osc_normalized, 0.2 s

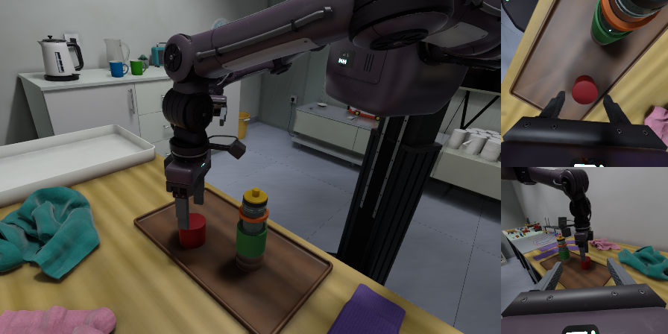R 462 -148 193, 33 93 -14, 94 -34 0, 85. L 541 83 84, 0 0 -100, 53 85 0, 73. Base. Camera 622 545 427, -36 -81 -46, -93 37 7

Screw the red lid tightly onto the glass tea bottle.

[0.000, 0.000, 0.000, 0.000, 0.000, 0.000, -0.55, -0.001, 0.004, -0.126, 0.000, 0.000, 0.000, -0.33, 0.000, 0.000, 0.000]
